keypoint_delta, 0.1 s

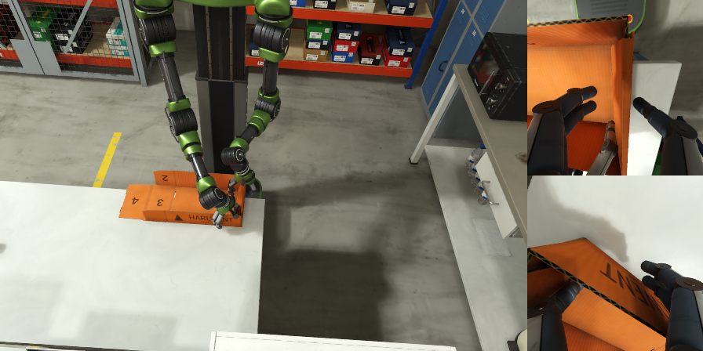R -84 1504 972, 0 100 0, -74 0 -67, 74, tips 0 -46 145, 12 44 147, -12 46 147. L -27 1466 1091, -15 99 -3, 98 15 -17, 50, tips 0 34 145, 12 -33 146, -12 -33 147. Base. Camera 2354, 4 77 63, 100 -5 0

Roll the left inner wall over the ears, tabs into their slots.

R500500500504501503497500497t500499500i500500500m500499500 L491527501517495498532511492t500497500i500503500m500503500 B500500500
